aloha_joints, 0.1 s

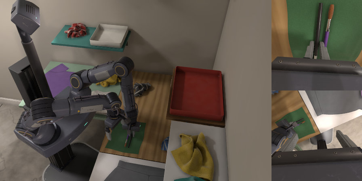R joints -19 44 28 84 -36 74 58, 444 41 1064, 0 0 -100, 0 -100 0, 110. L joints 1 56 -13 112 -44 13 -35, 403 235 765, 0 0 -100, -93 -36 0, 16. Torso joints 569. Base. Camera 998 -572 2154, -41 59 -70, 84 55 -2
[0.025, 0.983, -0.228, 1.947, -0.761, 0.234, -0.611, 0.14, -0.325, 0.769, 0.496, 1.473, -0.622, 1.292, 1.014, 1.00, 0.569, 0.000, 0.000, 0.000]

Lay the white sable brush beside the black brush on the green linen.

[0.029, 0.937, -0.210, 1.965, -0.756, 0.266, -0.623, 0.14, -0.325, 0.768, 0.496, 1.474, -0.622, 1.292, 1.014, 1.00, 0.569, 0.000, 0.000, 0.000]
